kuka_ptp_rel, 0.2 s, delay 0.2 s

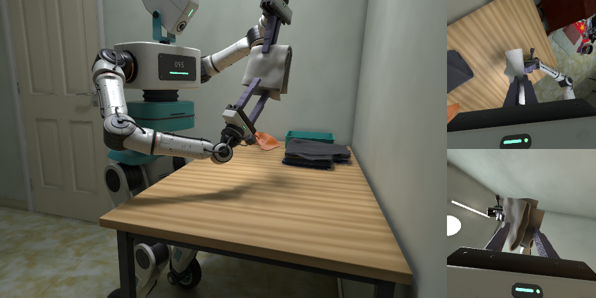R joints 47 26 -71 77 30 65 -51, 502 19 1098, 12 66 74, 5 74 -67, 63. L joints 114 13 -71 53 111 -110 49, 508 44 1221, -2 -31 -95, -7 -95 31, 12. Torso joints 344. Base. Camera 997 -857 1120, -58 79 -22, 80 59 2

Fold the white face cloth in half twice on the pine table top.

R: PTP_REL {A1 0.19, A2 -1.00, A3 0.08, A4 -0.46, A5 -0.11, A6 -0.51, A7 -0.19}
R: GRIP(67.8)
L: GRIP(7.0)
